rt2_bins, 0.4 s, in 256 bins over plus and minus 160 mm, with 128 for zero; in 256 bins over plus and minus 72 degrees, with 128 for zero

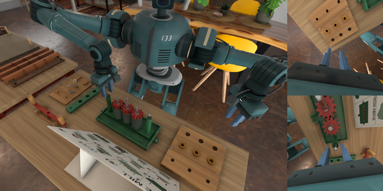R 330 -124 972, 0 -1 -100, 99 -16 0, 33. L 306 386 1029, 1 0 -100, -82 -58 -1, 27. Base. Camera 740 201 1475, -66 -24 -72, -38 92 5

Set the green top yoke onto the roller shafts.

0 125 118 147 128 128 141 131 128 128 128 128 128 128 193 128 128 128
